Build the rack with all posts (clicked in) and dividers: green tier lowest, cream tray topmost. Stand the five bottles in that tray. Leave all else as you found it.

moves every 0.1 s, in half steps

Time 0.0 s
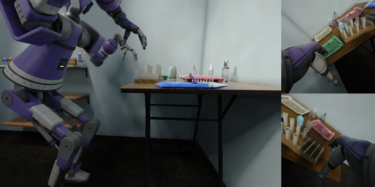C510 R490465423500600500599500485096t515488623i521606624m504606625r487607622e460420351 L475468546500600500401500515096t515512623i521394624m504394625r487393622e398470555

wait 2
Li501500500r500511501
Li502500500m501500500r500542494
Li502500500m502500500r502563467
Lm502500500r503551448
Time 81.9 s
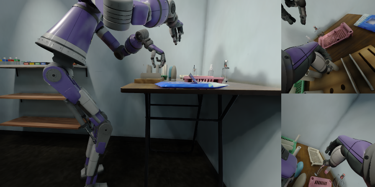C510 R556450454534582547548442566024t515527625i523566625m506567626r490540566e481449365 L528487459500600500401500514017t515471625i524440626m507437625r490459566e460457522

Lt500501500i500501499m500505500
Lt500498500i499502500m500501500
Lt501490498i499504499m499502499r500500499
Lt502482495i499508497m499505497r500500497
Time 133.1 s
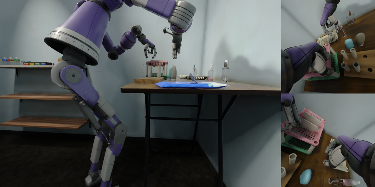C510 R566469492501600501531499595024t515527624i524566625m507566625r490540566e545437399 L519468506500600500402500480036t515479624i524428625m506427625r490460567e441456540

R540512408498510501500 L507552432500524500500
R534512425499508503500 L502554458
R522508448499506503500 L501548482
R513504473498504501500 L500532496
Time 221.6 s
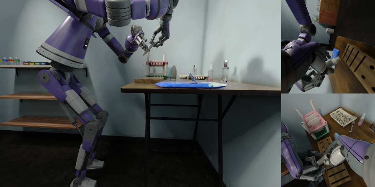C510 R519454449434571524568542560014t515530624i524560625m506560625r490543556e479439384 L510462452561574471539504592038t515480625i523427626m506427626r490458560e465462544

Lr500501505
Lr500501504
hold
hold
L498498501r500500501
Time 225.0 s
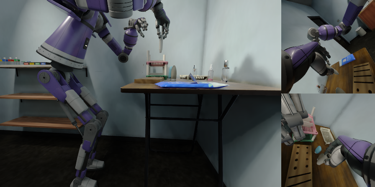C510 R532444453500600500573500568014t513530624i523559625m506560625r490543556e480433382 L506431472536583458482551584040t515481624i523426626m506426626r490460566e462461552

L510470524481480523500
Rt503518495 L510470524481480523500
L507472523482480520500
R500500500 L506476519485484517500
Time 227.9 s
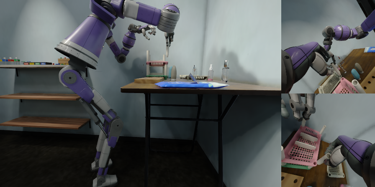C510 R554444510500600500541500591014t514530624i523559625m506559625r490543556e535433424 L522424523546582466434557549040t515481624i523426626m506426626r490460566e450461573

R499530507500498500500
R497532508
R497522503
hold
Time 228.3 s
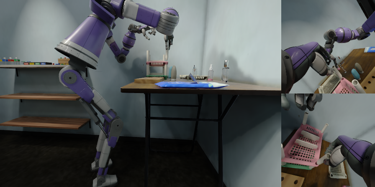C510 R553450512500600500540500592014t515530624i523559625m506559625r490543556e534436424 L522424523546582466434557549040t515481624i523426626m506426626r490460566e450461573

hold
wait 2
R498506501
R498512501
R497516499t501519494
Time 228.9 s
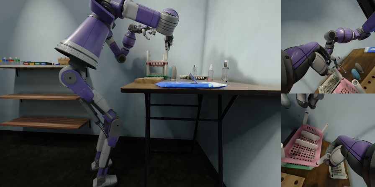C510 R553451512500600500540500592014t515530624i523559625m506559625r490543556e533437423 L522424523546582466434557549040t515481624i523426626m506426626r490460566e450461573

R497516499
R500514500
R500514500
hold
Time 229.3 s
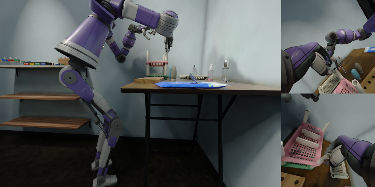C510 R553454511500600500540500592014t514530624i523559625m506559625r490543556e532438423 L522424523546582466434557549040t515481624i523426626m506426626r490460566e450461573

hold
hold
R500510500
R500518500
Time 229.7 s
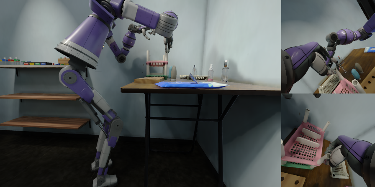C510 R553456512500600501540499592014t514530624i523559625m506559625r490543556e532439422 L522424523546582466434557549040t515481624i523426626m506426626r490460566e450461573

hold
hold
R502510499
hold
R500500500500500500500
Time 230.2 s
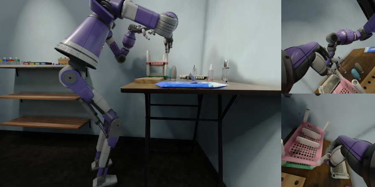C510 R553456512500600501540499592014t514530624i523559624m506559625r490543556e532439422 L522424523546582466434557549040t515481624i523426626m506426626r490460566e450461573

hold
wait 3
R500500500
hold
hold
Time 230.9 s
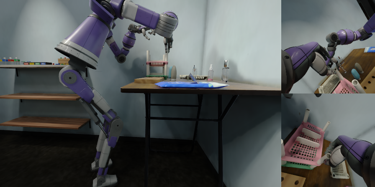C510 R553456512500600501540499592014t514530624i523559625m506559625r490543556e532439422 L522424523546582466434557549040t515481624i523426626m506426626r490460566e450461573

hold
Rt502515496i499493498m500493497
Rt501505499i500498499m500498499
Rt500499500i500501500m500501500
Rt500499500i500501500m500501500
Rt500498500i500502500m500502500
Rt500498500i500502500m500502500
Rt500495500i500506500m500508500r500499501
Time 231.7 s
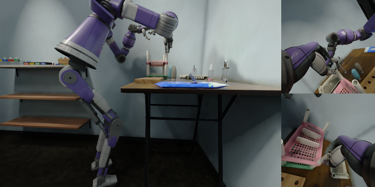C510 R553456512500600501540499592020t514527624i524562625m506562625r490543556e532439422 L522424523546582466434557549040t515481624i523426626m506426626r490460566e450461573

Rt500494500i500508500m500510500r500499505
Rt501496500i500507500m500508500r500498506
Rt501499500r500498506
Ri500502500r500499505
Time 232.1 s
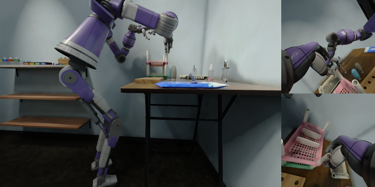C510 R553456512500600501540499592034t515522624i524570625m506571625r490540562e532439422 L522424523546582466434557549040t515481624i523426626m506426626r490460566e450461573

hold
R502496499498500501500r500500502
R501486497r500500501
R500476500
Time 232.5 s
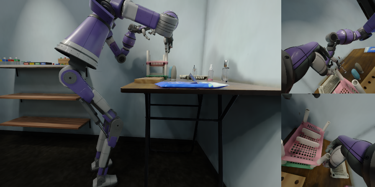C510 R553455511500600500540500592034t515522624i524571625m506571625r490540565e532438423 L522424523546582466434557549040t515481624i523426626m506426626r490460566e450461573

R498468501
R498466501
R500478500
hold
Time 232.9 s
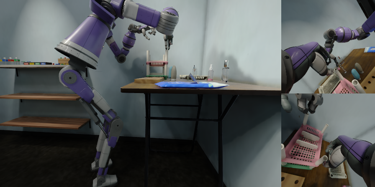C510 R553449511500600500540500592034t515522624i524571625m506571625r490540566e534436424 L522424523546582466434557549040t515481624i523426626m506426626r490460566e450461573

hold
R492496482t500503500i500499500m500498500
R486494467t500504500i500500501m500499500
R489500472t501514497i499495499m500494498r500500498
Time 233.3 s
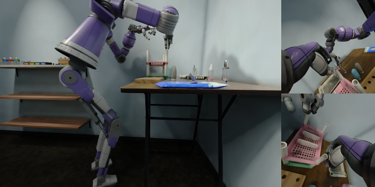C510 R551448508500600500540500592031t515525624i524570625m506570625r490540566e533436421 L522424523546582466434557549040t515481624i523426626m506426626r490460566e451461573

R495508489t500502500i500497500m500497500r500500501
R500514500t501509498i499495499m500496499r500500499
R500516500t499495501i500501501m500501501r500500501
R499518498i500500501m500501501
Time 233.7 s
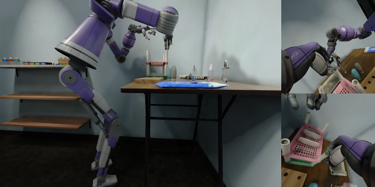C510 R551450507500600500540500592019t516532623i523566625m506566624r490540565e532437419 L522424523546582466434557549040t515481624i523426626m506426626r490460566e450461573

R500522496i501501501
R500530494
R501538493i501503501
R501538493
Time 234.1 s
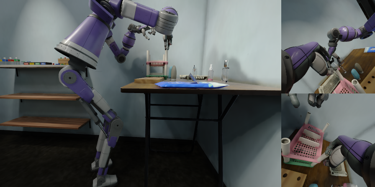C510 R551451507501600503540497592022t515527624i524564624m506565624r490540566e531438417 L522424523546582466434558549040t515481624i523426626m506426626r490460566e450461573

Ri500506502
Rm501504502
R500534496i501508503m501505503
R502524499
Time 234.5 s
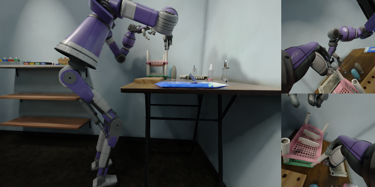C510 R551451506501600504540496592023t515527624i524564624m506566624r490540566e531438417 L521424523546582466434558549040t515481624i523426626m506426626r490460566e450461573

R501510502i500508503
R501500502i500507502m500504502
R499490503i500507502m500502502
R499482503
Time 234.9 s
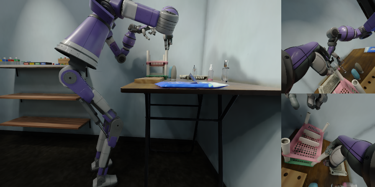C510 R551450507500600501540499592029t515527624i524571627m507570627r490540566e532437419 L522424523546582466434557549040t515481624i523426626m506426626r490460566e451461573

R501478502i500499499m500499499
R500486500i500495498m500497498
R500494500
Ri500497499
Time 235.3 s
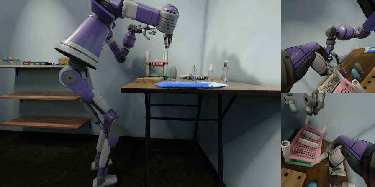C510 R551447507500600500540500592027t515526624i524568625m507568625r490540566e533435420 L522424523546582466434557549040t515481624i523426626m506426626r490460566e451461573

hold
R501500497t500496500i500503500m500503500 L504502500501498502500
R503496486t500491500i500509500m500509500 L522508500500490506500
R508496466t500489500i500510500m500510500 L540516498504482514500
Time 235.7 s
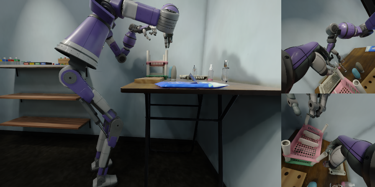C510 R551446505500600500540500592037t515521624i524573625m507573625r490540566e533435419 L525425523545583468430555546040t515481624i523426626m506426626r490460566e452460573

R514514440 L556524499504474520500
R516534420 L564526497505470522500
R517550411 L568528498505470522500
R518560412 L571528499507468521500
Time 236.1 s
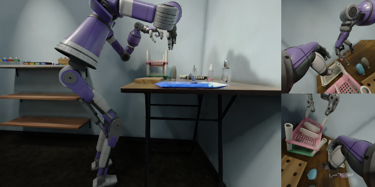C510 R555454489500600500540500592048t515515624i524578625m507578625r490540566e527436404 L538431523536591479415541532040t515481624i523426626m506426626r490460566e462456570

R519568414 L572528501507468521500
R517568415 L572528501505468522500
R516566420 L569528500505468522500
R516562424 L569528500505468522500
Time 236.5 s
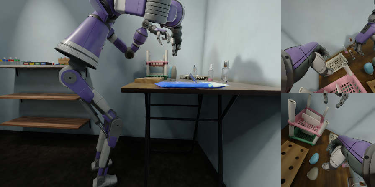C510 R558467472500600500540500592048t515515624i524578625m507578625r490540566e516436387 L552437524524596490404526512040t515481624i523426626m506426626r490460566e473451564

R513552438 L571530499505468524500e554458473
R508534458 L571530499505470524500e551442487
R505520476e489486483 L574530500507468523500e550430490
L572528502507468521500e549430482
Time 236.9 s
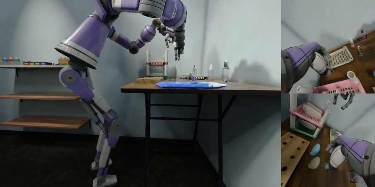C510 R560474464500600500540500592048t515515624i524578625m507578625r490540566e511433380 L566444524509600498401509491040t515481624i523426626m506426626r490460566e485440560

L564524502503472518500e543446469
L553522502502478514500e536462461
L528512499501488508500e520480475
hold
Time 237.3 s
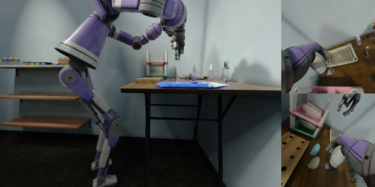C510 R560474464500600500540500592048t515515624i524578625m507578625r490540566e511433380 L575447524499600500403499477040t515481624i523426626m506426626r490460566e492431554

L500502500
hold
hold
Le498482516
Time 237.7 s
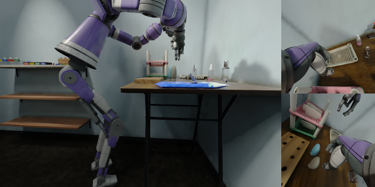C510 R560474464500600500540500592048t515515624i524578625m507578625r490540566e511433380 L575447524500600500403500477040t515481624i523426626m506426626r490460566e492431554

Le498460531
Le498448538
Le499446533
L500498500500500500500e497444529
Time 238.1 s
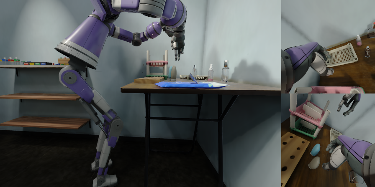C510 R560474464500600500540500592048t515515624i524578625m507578625r490540566e511433380 L575447524500600500403500477040t515481624i523426626m506426626r490460566e491422560

L500498500e498442522
Le499442518
Le496458512
hold
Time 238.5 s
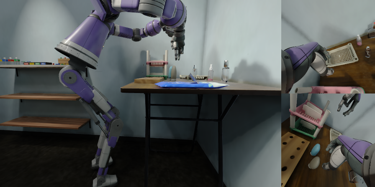C510 R560474464500600500540500592048t515515624i524578625m507578625r490540566e511433380 L575447525500600500403500477040t515481624i523426626m506426626r490460566e491411564

hold
hold
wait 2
B507497492
B520491477
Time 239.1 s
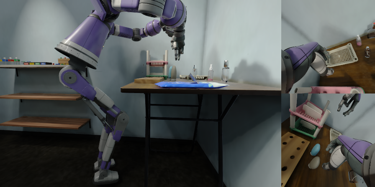C510 R560473463500600500540500592048t515515624i524578625m507578625r490540566e511433379 L575447524500600500402500478040t515481624i523426626m506426626r490460566e492411564

B536484460
B546479448
B551476443
B550477444
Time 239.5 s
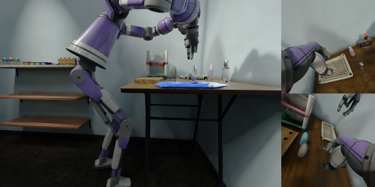C510 R577474444500600500552500585048t515515624i524578625m507578625r490540566e516433368 L600447503500600500400500491040t515481624i523426626m506426626r490460566e522411554

B542481452
B529487467
B513494484
hold
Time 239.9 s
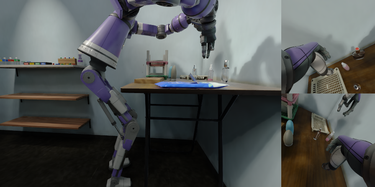C510 R589474428500600500561500579048t515515624i524578625m507578625r490540566e520433359 L618448484499600500400499502040t515481624i523426626m506426626r490460566e545411543

hold
hold
hold
hold
